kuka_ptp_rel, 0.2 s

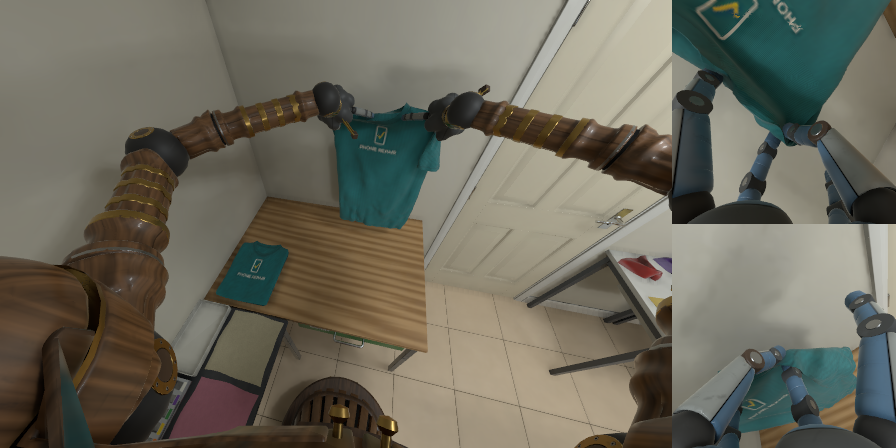R joints 41 97 -93 94 38 -57 -105, 980 -196 1505, 88 -1 -48, -48 2 -88, 0, tips 0 -10 181, 115 0 177, 0 7 182, -116 0 177. L joints 37 89 -85 92 35 -62 66, 991 158 1504, 88 -1 -48, -48 2 -88, 0, tips 0 10 178, 116 0 177, 8 -8 180, -116 0 177. Torso joints 635. Base. Head 11 49. Camera 118 14 1876, 64 12 -76, 18 -98 0

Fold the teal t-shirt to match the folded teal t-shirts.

R: PTP_REL {A1 -1.73, A2 -1.08, A3 -0.57, A4 -4.29, A5 -1.70, A6 2.96, A7 -0.18}
R: GRIP(0.5)
L: PTP_REL {A1 -2.20, A2 -0.55, A3 -0.27, A4 -4.96, A5 -1.18, A6 2.59, A7 -1.04}
SET_torso({t1 -1.4})
